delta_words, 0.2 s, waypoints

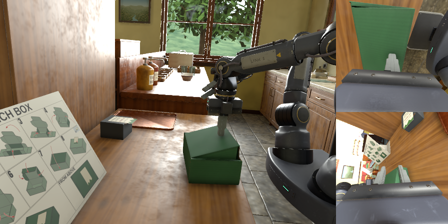R 173 197 1086, -75 40 -52, 4 82 57, 36. L 200 285 826, 0 100 0, 100 0 2, 0. Base. Camera 419, 1 26 97, 100 -5 0

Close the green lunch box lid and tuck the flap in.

R left 54 down 17 near 3 tipnear 1 cw 8 tipright 9 L right 4 down 21 near 1 tipaway 0 open 1 B500500500
